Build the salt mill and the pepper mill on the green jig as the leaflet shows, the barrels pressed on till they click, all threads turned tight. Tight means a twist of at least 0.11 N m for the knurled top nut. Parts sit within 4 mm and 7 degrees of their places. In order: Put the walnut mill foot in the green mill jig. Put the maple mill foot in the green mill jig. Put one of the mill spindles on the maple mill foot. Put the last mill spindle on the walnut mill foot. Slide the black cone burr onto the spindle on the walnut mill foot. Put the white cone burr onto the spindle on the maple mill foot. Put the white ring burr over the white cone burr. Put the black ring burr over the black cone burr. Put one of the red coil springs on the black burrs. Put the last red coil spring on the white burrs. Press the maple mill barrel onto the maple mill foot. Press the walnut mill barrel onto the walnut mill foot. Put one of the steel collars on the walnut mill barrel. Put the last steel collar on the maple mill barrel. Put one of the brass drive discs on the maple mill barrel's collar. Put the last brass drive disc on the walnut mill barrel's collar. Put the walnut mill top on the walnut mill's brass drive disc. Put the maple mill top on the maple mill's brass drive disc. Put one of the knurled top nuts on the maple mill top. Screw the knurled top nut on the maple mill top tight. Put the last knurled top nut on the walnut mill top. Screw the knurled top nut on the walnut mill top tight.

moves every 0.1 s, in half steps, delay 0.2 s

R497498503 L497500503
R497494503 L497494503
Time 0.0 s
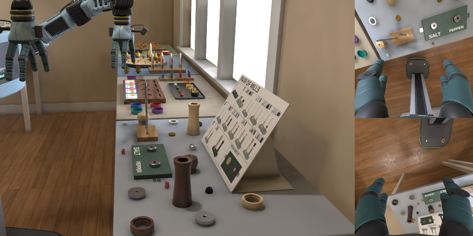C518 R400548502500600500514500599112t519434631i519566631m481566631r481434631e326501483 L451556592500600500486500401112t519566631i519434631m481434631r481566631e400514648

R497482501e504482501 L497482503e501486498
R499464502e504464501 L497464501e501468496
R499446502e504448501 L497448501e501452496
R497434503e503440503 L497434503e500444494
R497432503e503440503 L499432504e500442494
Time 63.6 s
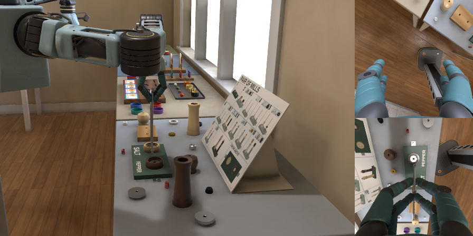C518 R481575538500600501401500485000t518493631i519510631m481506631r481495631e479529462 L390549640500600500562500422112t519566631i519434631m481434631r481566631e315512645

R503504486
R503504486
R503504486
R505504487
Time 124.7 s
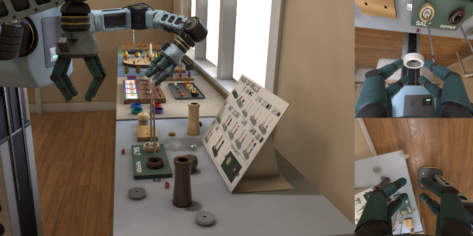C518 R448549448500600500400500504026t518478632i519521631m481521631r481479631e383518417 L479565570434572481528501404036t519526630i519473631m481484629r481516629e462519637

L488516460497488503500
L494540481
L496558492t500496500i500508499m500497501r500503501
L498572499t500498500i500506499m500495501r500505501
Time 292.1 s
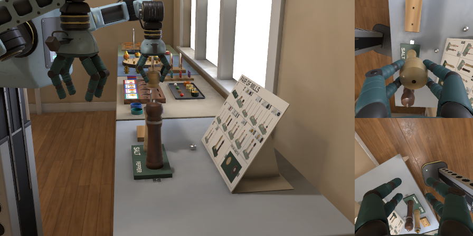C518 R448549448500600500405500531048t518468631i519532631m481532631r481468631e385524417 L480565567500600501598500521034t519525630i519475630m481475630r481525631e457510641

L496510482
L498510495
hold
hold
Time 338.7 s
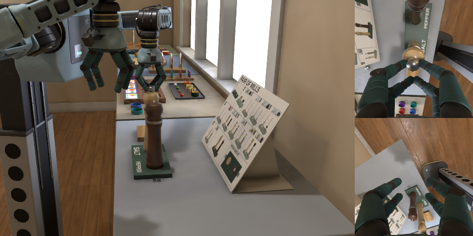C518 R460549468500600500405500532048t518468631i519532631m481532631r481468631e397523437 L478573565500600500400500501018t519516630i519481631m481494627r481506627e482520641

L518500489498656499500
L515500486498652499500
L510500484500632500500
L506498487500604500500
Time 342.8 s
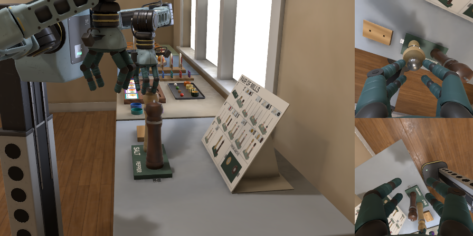C518 R460549468500600500405500532048t518468631i519532631m481532631r481468631e397524437 L475573557500600500563500422032t518525631i519476631m481476631r481524631e483516633

L514500496500390500500
L511500499501422498500
L504500501501456498500
hold
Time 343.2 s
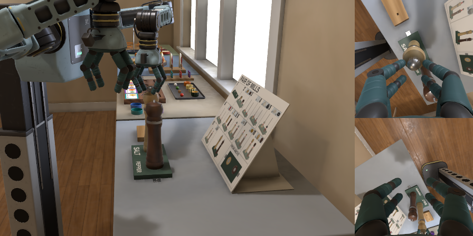C518 R461549468500600500405500532048t518468631i519532631m481532631r481468631e397524437 L477573555499600500597501476032t518525631i519476631m481476631r481524631e483515632

L499498502
hold
hold
Lt500494500i500506500m500505500r500494500
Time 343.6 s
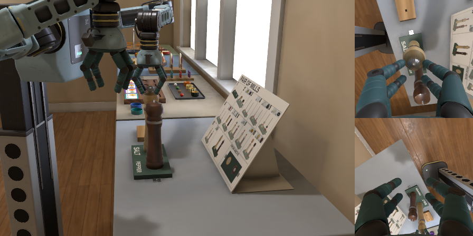C518 R460549468500600500405500532048t518468631i519532631m481532631r481468631e397524437 L478573555500600500600500495032t518525631i519476631m481476631r481524631e483514631

Lt500496499i500504499m500503499r500496499
Lt500489497i500516495m500515496r500484495
Lt500495500i500505500m500504500r500495500
Lt500502501i500498501
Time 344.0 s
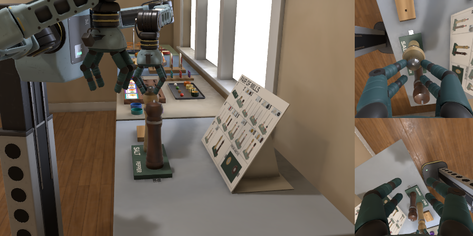C518 R461549468500600500405500532048t518468631i519532631m481532631r481468631e397524437 L478573555500600500600500495024t518520631i519480631m481480630r481520631e483514631

Lm500500502r500500502
Lm500502501
Lt500495499i500507498m500504499r500496499
Lt500485495i500521492m500517492r500482492
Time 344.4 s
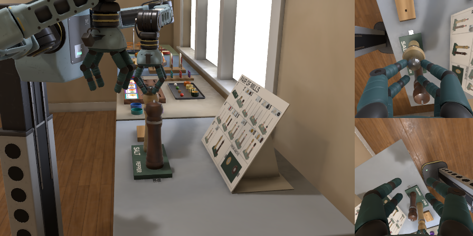C518 R460549468500600500405500532048t518468631i519532631m481532631r481468631e397524437 L478573555500600500600500495025t518521631i519480631m481485631r481514631e483514631

Lt500495500i500505500m500501501r500500501
Lt500493497i500511496m500508497r500492497
Lt500484493i500525488m500517491r500483491
L497500503500504500500t500477488i500536478m500528481r500472480
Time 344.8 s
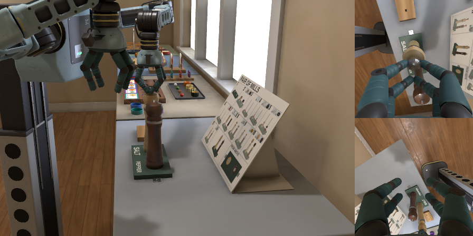C518 R461549468500600500405500532048t518468631i519532631m481532631r481468631e397524437 L478573555500600500600500495019t518518631i519482631m481492629r481508629e483514631

L493500502500524500500i500535479r500474482
L490498503500550500500t500477489i500536479m500526483r500474482
L483498507500590500500
L480498510500622500500
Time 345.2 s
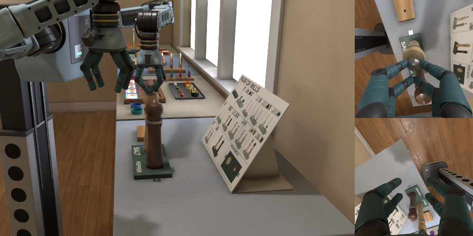C518 R461549468500600500405500532048t518468631i519532631m481532631r481468631e397524437 L478573555500600500599500488016t519516630i519483630m481495627r481504628e483514631

L480498516500642500500
L483498519500652500500
L486498523498656499500
L489498526498656499500e496504524
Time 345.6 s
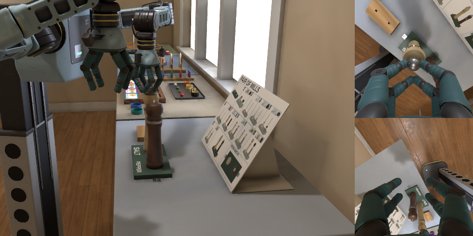C518 R460549468500600500405500532048t518468631i519532631m481532631r481468631e397524437 L475573557500600500563500423016t519516630i519483630m481495628r481505628e483517633

L495498528500656500500
L499498527500652500500
L503498522500634500500
L505498516500608500500
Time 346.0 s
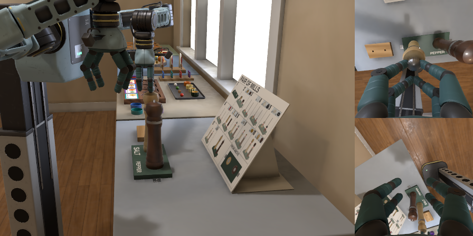C518 R460549468500600500405500532048t518468631i519532631m481532631r481468631e397524437 L474573560500600500492500400016t519516630i519483630m481495628r481505628e483517636

L504498512500576500500
L501498509500552500500
L502498507500538500500
L500498506500532500500
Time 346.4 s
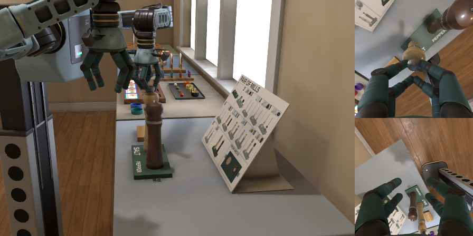C518 R461549468500600500405500532048t518468631i519532631m481532631r481468631e397524437 L475573563500600500438500421016t519516630i519483630m481495628r481505628e482519639

L502498505500530500500
L502498505498530499500
L502498505498528499500
L501500504498528499500
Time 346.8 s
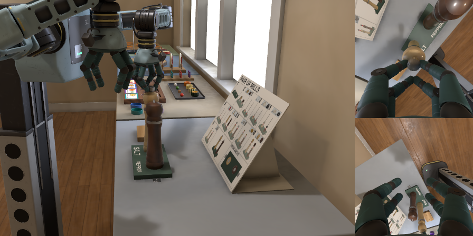C518 R461549468500600500405500532048t518468631i519532631m481532631r481468631e397524437 L475573563500600500425500434016t519516630i519483630m481495628r481505628e482519639

L501498504500530500500
L501498504500530500500
L502498505500530500500
L502498505500528500500
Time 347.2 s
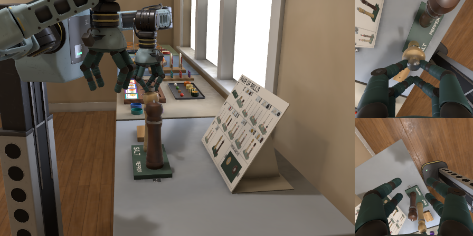C518 R460549468500600500405500532048t518468631i519532631m481532631r481468631e397524437 L476573564500600500414500450016t519516630i519483630m481495628r481505628e482520640

L502498505500528500500
L502498505500530500500
L503498503500530500500
L503498503498530499500
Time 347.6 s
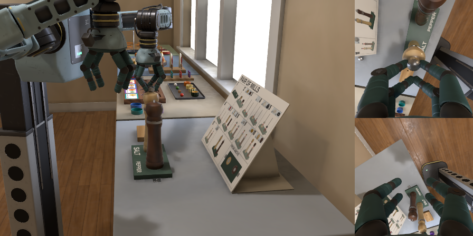C518 R461549468500600500405500532048t518468631i519532631m481532631r481468631e397524437 L476573564500600500407500462016t519516630i519483630m481495628r481505628e482520640

L503498503498528499500
L501498503498528499500
L503498503500530500500
L503498503500530500500
